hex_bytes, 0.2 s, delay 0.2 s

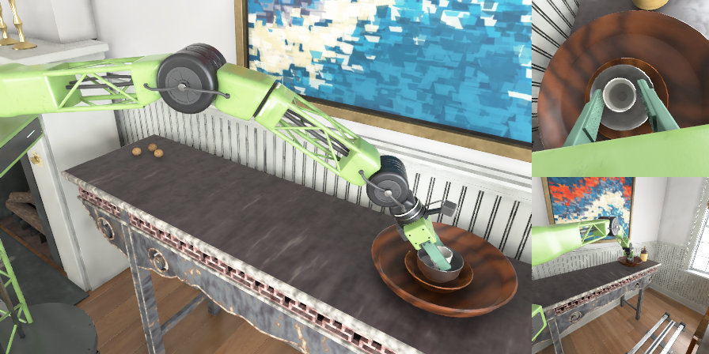R 405 623 735, 61 78 -13, -20 0 -98, 55. Base. Camera 688, 0 48 87, 100 1 0

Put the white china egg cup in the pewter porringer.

86380273B800800800791800800800
